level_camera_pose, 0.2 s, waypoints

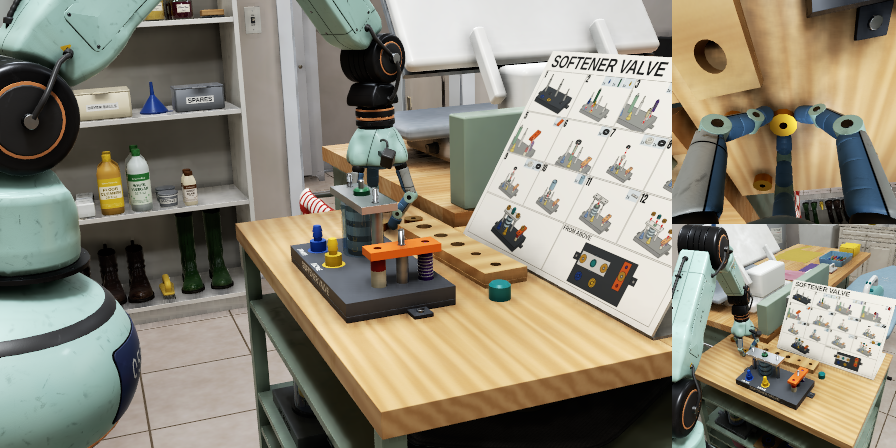R 52 322 1186, 0 100 0, -93 0 38, 27, tips 0 -21 146, 19 11 147, -19 11 147. Base. Camera 340, -1 26 96, 100 5 0
R513581546500600500407500538027t500500500i500500500m500500500 B500500500

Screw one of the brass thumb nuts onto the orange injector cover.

R513581546500600500407500538011t500502500i497498499m503498499
